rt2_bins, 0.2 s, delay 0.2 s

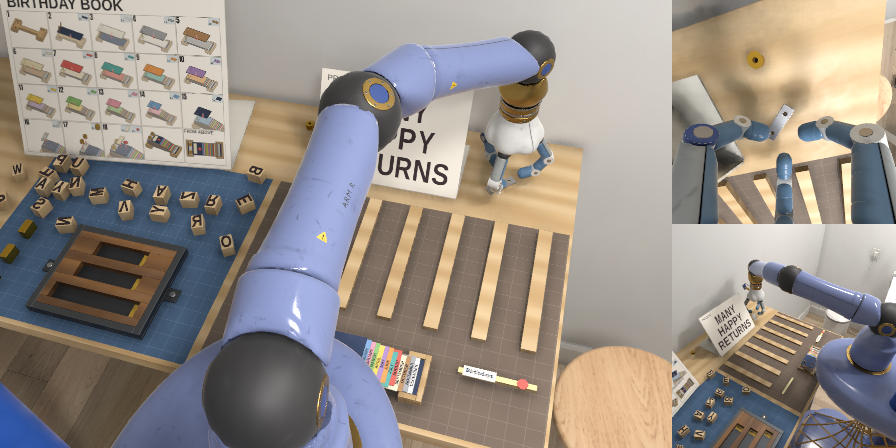R 658 -164 31, 0 -1 -100, -70 -71 1, 35, tips 0 -26 133, 22 12 133, -22 13 132. Base. Camera -150 -172 896, 58 24 -78, 30 -95 -7

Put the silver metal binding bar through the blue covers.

0 128 128 114 128 128 126 191 128 128 128 128 128 128 128 128 128 128 128 128
